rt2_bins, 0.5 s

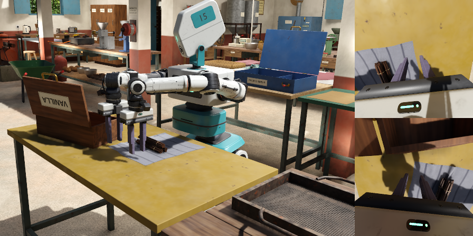R 592 -14 850, 0 0 -100, -100 9 0, 40. L 609 156 852, 0 0 -100, 99 -10 0, 40. Base. Camera 1539 1243 1379, -70 -66 -27, -69 73 2

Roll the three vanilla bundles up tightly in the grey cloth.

0 125 128 112 128 128 128 176 126 129 112 128 128 128 174 128 128 128
